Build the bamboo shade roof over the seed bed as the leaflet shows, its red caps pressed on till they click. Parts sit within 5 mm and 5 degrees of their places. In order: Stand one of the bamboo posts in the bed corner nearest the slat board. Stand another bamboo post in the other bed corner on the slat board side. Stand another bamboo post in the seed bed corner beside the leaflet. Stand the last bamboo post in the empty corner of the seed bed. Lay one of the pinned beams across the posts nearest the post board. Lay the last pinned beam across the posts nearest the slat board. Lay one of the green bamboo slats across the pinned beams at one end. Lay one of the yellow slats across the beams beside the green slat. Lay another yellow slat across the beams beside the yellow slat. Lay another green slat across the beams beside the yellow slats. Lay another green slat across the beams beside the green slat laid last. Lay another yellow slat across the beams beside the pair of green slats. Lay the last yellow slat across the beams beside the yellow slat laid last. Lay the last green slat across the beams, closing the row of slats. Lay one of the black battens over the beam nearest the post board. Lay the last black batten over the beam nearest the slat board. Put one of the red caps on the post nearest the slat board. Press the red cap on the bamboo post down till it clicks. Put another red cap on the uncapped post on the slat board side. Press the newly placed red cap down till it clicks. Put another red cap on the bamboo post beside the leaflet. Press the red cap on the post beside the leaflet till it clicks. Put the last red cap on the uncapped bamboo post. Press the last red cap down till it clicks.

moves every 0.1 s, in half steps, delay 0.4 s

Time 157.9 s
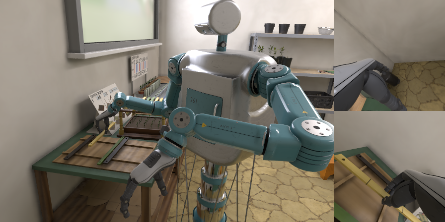C519 R410638562500600500402500521013t514533626i522561627m503562627e505605568 L486605373500600500581500559096t515512623i521394624m504394625e576558364

R525412596
R553422591500498500500
R587444574
R612466558
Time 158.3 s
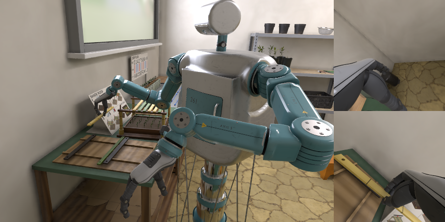C519 R405618582500600500402500521013t513533626i522561627m503562627e497596580 L486605373500600500581500559096t515512623i521394624m504394625e576558364

R624484554
R623496563501498498500
R608508581
R589514601501496498500
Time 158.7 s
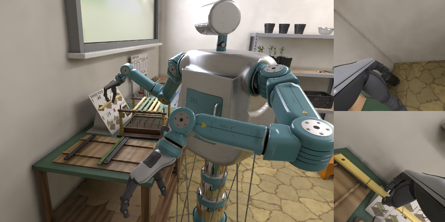C519 R415604598500600499402500520013t513533626i522561627m503562627e501591587 L486605373500600500581500559096t515512623i521394624m504394625e576558364

R562522617501496498500
R537528619501496498500
R519534594501496498500
R508534562
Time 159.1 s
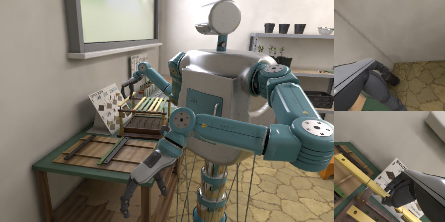C519 R442603614500600500402500519013t513533626i522561627m503562627e519593587 L486605373500600500581500559096t515512623i521394624m504394625e576558364

R502526532
R500516512502500501500
R499508502
hold
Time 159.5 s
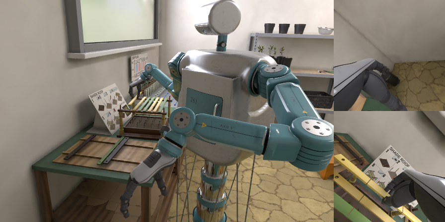C519 R449608634500600500401500515013t513533626i522561627m503562627e522588591 L486605373500600500581500559096t515512623i521394624m504394625e576558364

R500502500
hold
hold
hold
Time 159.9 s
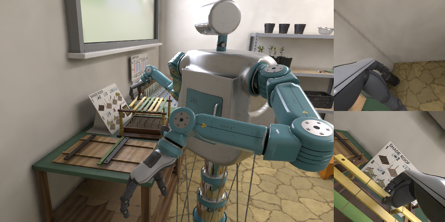C519 R449612638500600500401500515013t513533626i522561627m503562627e521588591 L486605373500600500581500559096t515512623i521394624m504394625e576558364

hold
R497508501499504502500
R497518501500506504500
R500520500501506503500
R500518500
R500514500
R500510500
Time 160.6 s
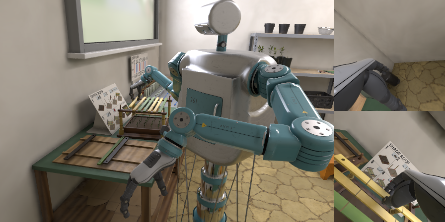C519 R449612638500600500401500515013t513533626i522561627m503562627e521588591 L486605373500600500581500559096t515512623i521394624m504394625e576558364

R500506500
hold
hold
hold
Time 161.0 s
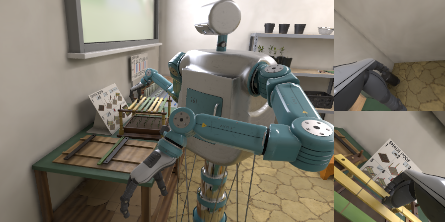C519 R449616638498600500402498519013t513533626i522561627m503562627e522590589 L486605373500600500581500559096t515512623i521394624m504394625e576558364

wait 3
Rt500506499i500497499m500496499
Rt500499500i500499500m500499500
Ri500501500m500501500
Rt500499500i500502500m500502500
Rt500499500i500503500m500503500
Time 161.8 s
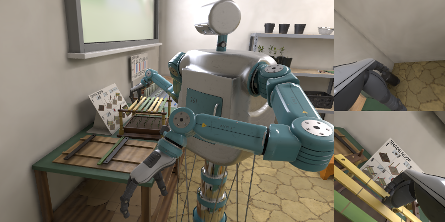C519 R449617638498600500402498518013t513533626i522561627m503562627e522590589 L486605373500600500581500559096t515512623i521394624m504394625e576558364

Rt500498500i500503500m500503500
Rt501493499i499505499m500506499
Rt501494498i499502499m501502499
Rt502495498m501499499
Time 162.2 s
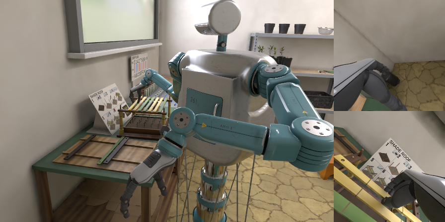C519 R449617638498600500402498518016t514531626i522562627m503563627e522590589 L486605373500600500581500559096t515512623i521394624m504394625e576558364

Rt501498498i500499499m501497499
R500498500t501499499
R497494501
R497474498t501500500i500499500
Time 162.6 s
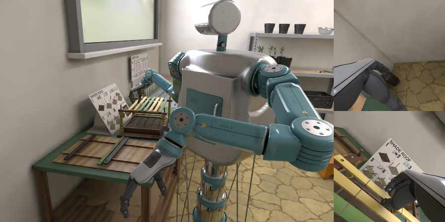C519 R449617638498600501402498518023t514529626i522566626m503568627e522590589 L486605373500600500581500559096t515512623i521394624m504394625e576558364

R499444490t500501501
R497430461t500502501
R493434420498502499500
R484448389
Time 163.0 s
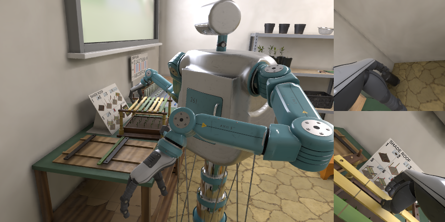C519 R449617639498600500402498518024t515527623i521565625m504566625e522590589 L486605373500600500581500559096t515512623i521394624m504394625e576558364

R468456377498502499500
R451462377498502499500
R439462379498502499500
R434476383
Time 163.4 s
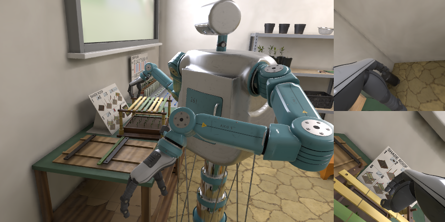C519 R448606633498600501402498519022t516528624i521565625m504565625e523589590 L486605373500600500581500559096t515512623i521394624m504394625e576558364

R436500384498500499500
R445532387
R458564392
R473588399497500501500
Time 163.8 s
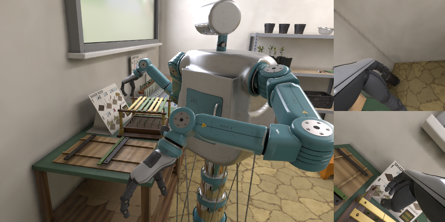C519 R439596605499600501402499521022t516528624i521565625m504565625e518591589 L486605373500600500581500559096t515512623i521394624m504394625e576558364

R483600407
R490606413
R493612420
R498616425
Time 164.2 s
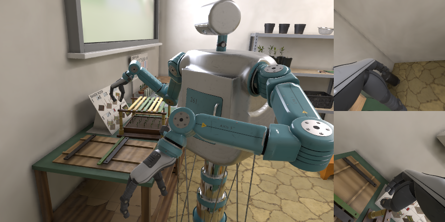C519 R428601582500600500402500521021t516529624i521565625m504565625e510594586 L486605373500600500581500559096t515512623i521394624m504394625e576558364

R501618427
R503610435
R503596446
R502572464
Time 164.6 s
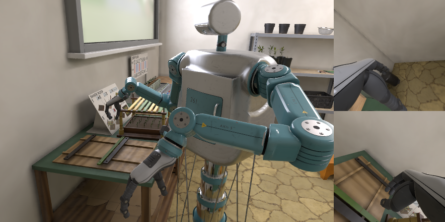C519 R425620565500600500402500521021t516529624i521565625m504565625e514602576 L486605373500600500581500559096t515512623i521394624m504394625e576558364

R501542482
R500520496
R500508500
R502504501
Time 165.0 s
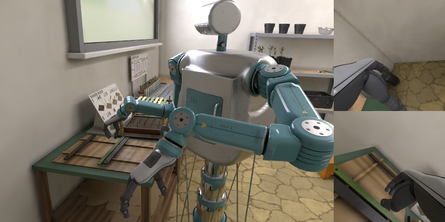C519 R425646549500600500402500521021t516529624i521565625m504565625e519608564 L486605373500600500581500559096t515512623i521394624m504394625e576558364

hold
hold
hold
hold
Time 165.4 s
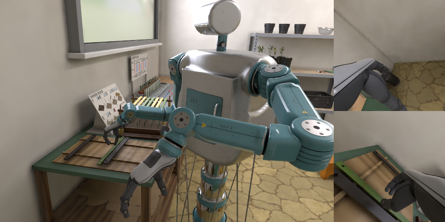C519 R425652547500600499402500521021t516529624i521565625m504565625e519609562 L486605373500600500581500559096t515512623i521394624m504394625e576558364

hold
R500508500503500511500t500501500i500499500m500499500e515498502
R500516500505500519500t500506499i499496499m500498499e527496504
R503518499506500522500t500502500i500499500m500499500e530496504
R501512498505500519500t499499500i500501500e524496502
R501508498505500512500e516496505
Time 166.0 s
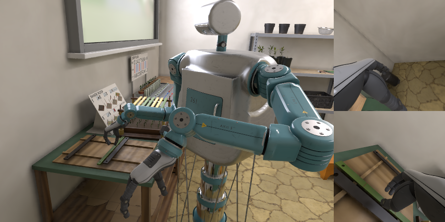C519 R426652547500600499402500521021t516529624i521565625m504565625e520609562 L486605373500600500581500559096t515512623i521394624m504394625e576558364

R501504498501500505500e506494510
R500502500e499494513
R500502500e496494514
R500506500
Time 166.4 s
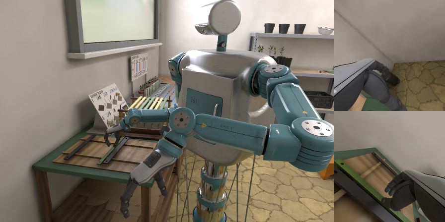C519 R425655547486599503403486521017t516531624i521563625m504564625e525608563 L486605373500600500581500559096t515512623i521394624m504394625e576558364

R500512500
R500510500499500502500
R500508500
R497506501
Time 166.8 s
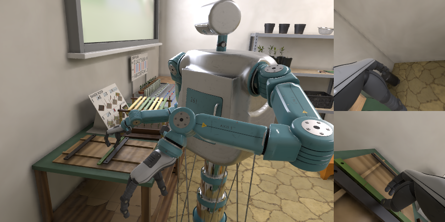C519 R425656547484599504404483521020t515529624i521564625m504564625e525607565 L486605373500600500581500559096t515512623i521394624m504394625e576558364

R495504501t500498501
R492502502
R491502504t501498501
R489502503
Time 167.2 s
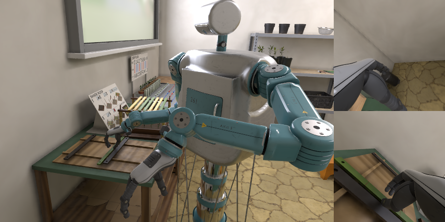C519 R425657547483598503404482521019t515531624i521564625m504564625e526607565 L486605373500600500581500559096t515512623i521394624m504394625e576558364

R489504503
R489504503
R489502503
hold
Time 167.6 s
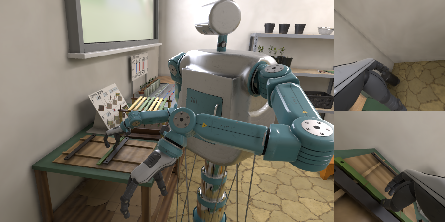C519 R424658547483598503404483521021t515529624i521564625m504564625e524607565 L486605373500600500581500559096t515512623i521394624m504394625e576558364

R497500501t500501500
R500494500
R503490499501500498500
R503490499499500490500t500501500
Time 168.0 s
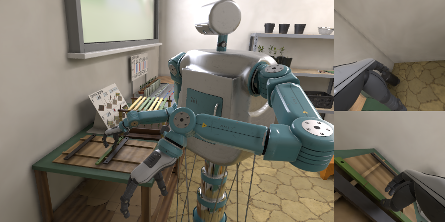C519 R422657548483599503404483521021t515528625i521564625m504564625e522607565 L486605373500600500581500559096t515512623i521394624m504394625e576558364

R503494499497500482500
R500496500496500479500
R500496500495500481500
R499496502498500487500
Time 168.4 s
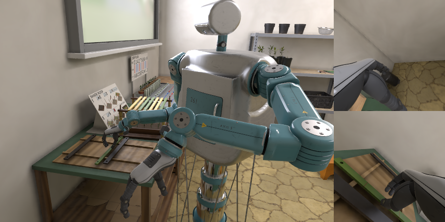C519 R422656548484599504404483521020t515529625i521564625m504564625e522607565 L486605373500600500581500559096t515512623i521394624m504394625e576558364

R500498500499500495500
R500500500499500497500
hold
hold
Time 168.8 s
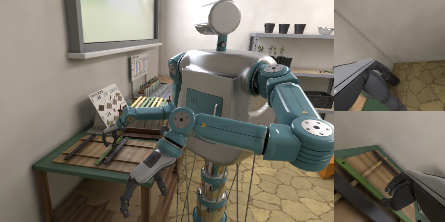C519 R423655547497600501402497521020t515530625i521564625m504564625e517606568 L486605373500600500581500559096t515512623i521394624m504394625e576558364

hold
hold
hold
hold
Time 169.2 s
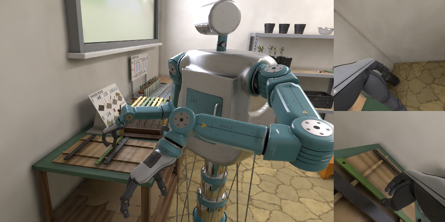C519 R423655548500600500402500521020t515530625i521564625m504564625e515606569 L486605373500600500581500559096t515512623i521394624m504394625e576558364

R498514499
R498528499
R501526498
R501516498
R500508500
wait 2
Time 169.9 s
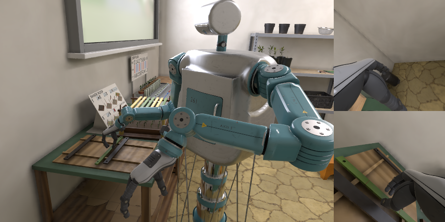C519 R423658547500600500402500521020t515530625i521564625m504564625e515606568 L486605373500600500581500559096t515512623i521394624m504394625e576558364

hold
hold
Rt500509499i500495500m500493499
hold
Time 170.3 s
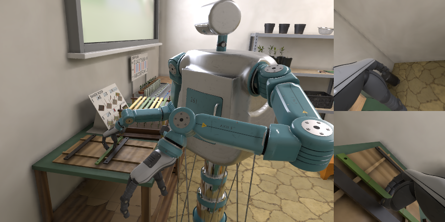C519 R423660547500600500402500521020t515530625i521564625m504564625e515607567 L486605373500600500581500559096t515512623i521394624m504394625e576558364

Rt501509499i500495500m500493498
Rt500511498i500494499m500492497
Rt500512498i501494499
R500502500i501493499
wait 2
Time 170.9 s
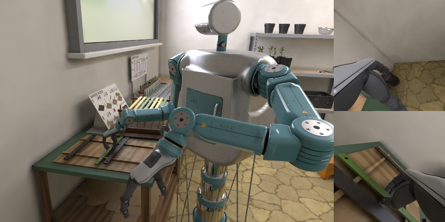C519 R423660547500600500402500521014t515532625i521562626m504561626e515607567 L486605373500600500581500559096t515512623i521394624m504394625e576558364

hold
R500476500
R500444500
R495408504500498500500e485482533
R492384509
R491370516498498499500
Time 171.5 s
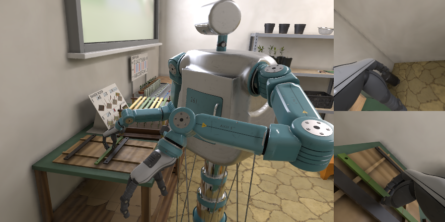C519 R423660547500600500402500521013t515532626i523561627m504561625e515607567 L486605373500600500581500559096t515512623i521394624m504394625e576558364

R492366518498498499500
R493364524500496500500
R495364532
R499370546
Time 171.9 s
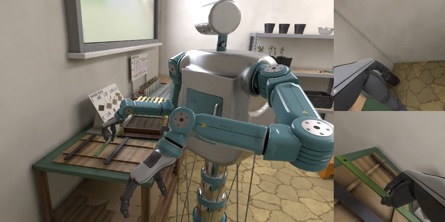C519 R422643548500600500402500521013t515532626i523560627m504560625e512604572 L486605373500600500581500559096t515512623i521394624m504394625e576558364

R504378560500498500500
R514396580
R523420599
R534462617501500498500
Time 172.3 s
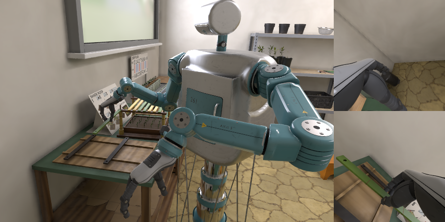C519 R421615553500600500402500519013t515532626i523560627m504560625e503598579 L486605373500600500581500559096t515512623i521394624m504394625e576558364

R539498627
R540524630
R540532630
R538536629
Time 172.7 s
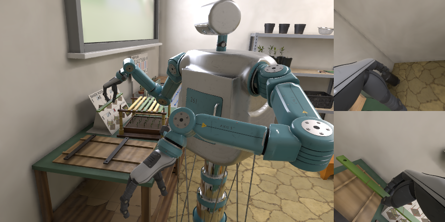C519 R423593569499600499402499517013t515532626i523560627m504560625e499591586 L486605373500600500581500559096t515512623i521394624m504394625e576558364

R536536630
R530538631503498499500
R527538629503496499500
R522540621
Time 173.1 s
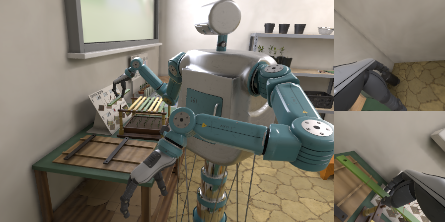C519 R430595593500600499401500517013t515532626i523560627m504560625e510592587 L486605373500600500581500559096t515512623i521394624m504394625e576558364

R516540607500496500500
R511536573
R504528537
R500518512
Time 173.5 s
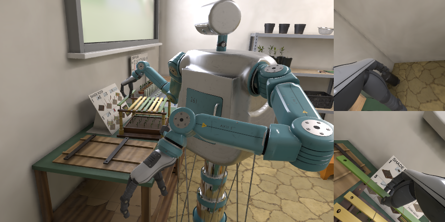C519 R438603623500600499401500516013t515532626i523560627m504560625e515589590 L486605373500600500581500559096t515512623i521394624m504394625e576558364

R499510502503500499500
R498504499
hold
hold
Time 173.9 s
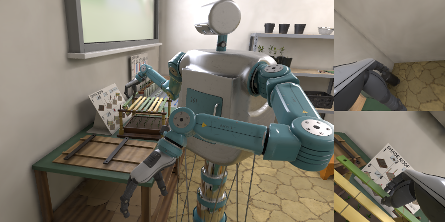C519 R441611639500600499401500514013t515532626i523560627m504560625e513585593 L486605373500600500581500559096t515512623i521394624m504394625e576558364

hold
hold
R500510500495500497500
R499518502491500495500
R499520502491500495500
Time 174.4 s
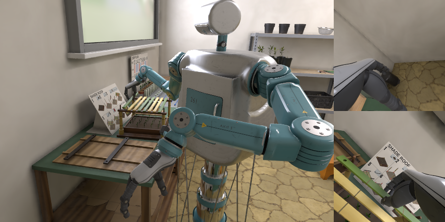C519 R440612640500600500401500514013t515532626i523560627m504560625e513586593 L486605373500600500581500559096t515512623i521394624m504394625e576558364

R500516500
R500512500
R502510501
hold
R500502500
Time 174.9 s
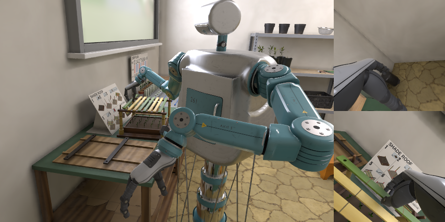C519 R440615640503600495401503514013t515532626i523560627m504560625e512585594 L486605373500600500581500559096t515512623i521394624m504394625e576558364

hold
R500500500
hold
hold
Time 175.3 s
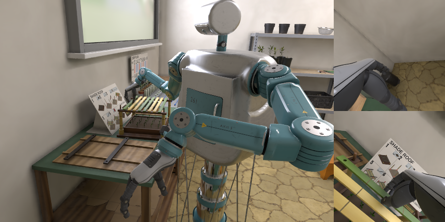C519 R440617640503600495401504514013t515532626i523560627m504560625e512585593 L486605373500600500581500559096t515512623i521394624m504394625e576558364

hold
Rt500506499i500497500m500497499
Rt501500500i500499500m500499500
Rt500499500i500501500m500501500
Rt500499500i500502500m500502500
Rt500499500i500503500m500503500
Rt500498500i500503500m500503500
Rt500494499i499505499m500506500
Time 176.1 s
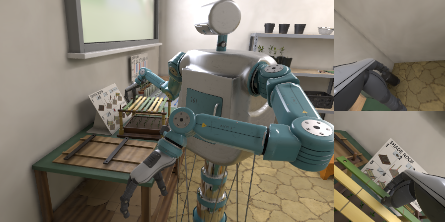C519 R440617640503600495401504514014t515531626i523561627m504560625e512585593 L486605373500600500581500559096t515512623i521394624m504394625e576558364

Rt500495498i499503499m500503500
Rt500497498i498501499m501500500
Rt500499498
R500498500t499500498
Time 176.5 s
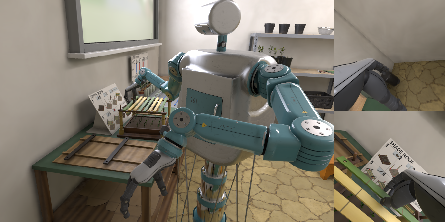C519 R440617640503600495401504514018t515530626i523563627m504563626e512585593 L486605373500600500581500559096t515512623i521394624m504394625e576558364

R497494501i500499500m500499500
R495474497t499501500
R491446492t500501501
R470432471502502501500t500502502
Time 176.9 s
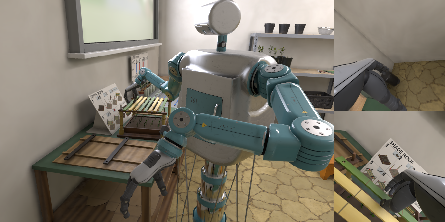C519 R440617640503600495401504514024t515527624i521566626m504565626e512585593 L486605373500600500581500559096t515512623i521394624m504394625e576558364

R441442438
R419464413503504502500
R406482403
R405502401502502501500
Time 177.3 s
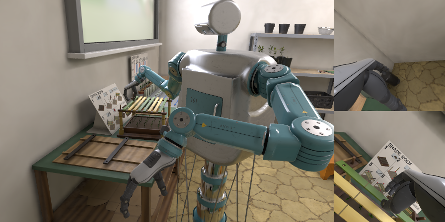C519 R439611639503600495401504514023t515527623i521565626m504565626e511584595 L486605373500600500581500559096t515512623i521394624m504394625e576558364

R407518402502502501500
R414538401
R423552402501502503500
R433566401
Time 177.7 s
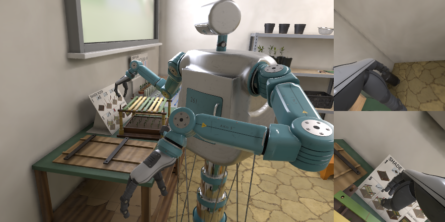C519 R424603623502600497401503516021t515529625i521565626m504565626e504584593 L486605373500600500581500559096t515512623i521394624m504394625e576558364

R439576402
R441582403
R443582404501502503500
R445584403
